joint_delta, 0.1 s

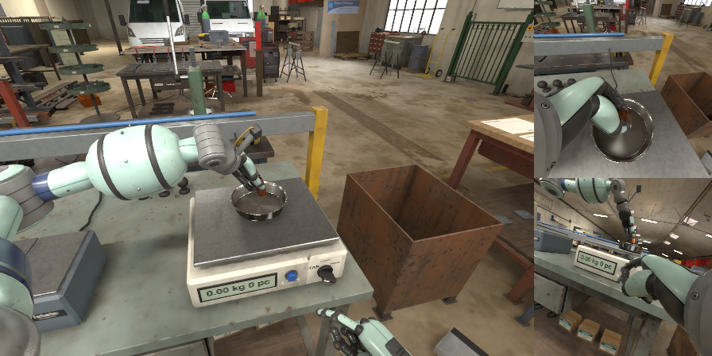R joints 41 39 -82 111 -137 5 -158, 403 67 40, 1 67 -74, 49 64 59, 0, tips 33 78 95, 29 109 121, 6 40 64, -10 38 59. L joints 57 72 -54 119 46 -74 111, 572 354 221, 38 -39 -84, -62 -78 8, 16, tips 15 -30 124, 21 -61 125, 3 -61 125, -12 -56 122. Torso joints 492. Camera 127 48 578, 71 45 -54, 53 -85 -1

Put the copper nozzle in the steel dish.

R499500501502499501500501t500500500i500500500m500500500r500500500 L502485489488483503506485t502485495i499510496m500505498r500500500
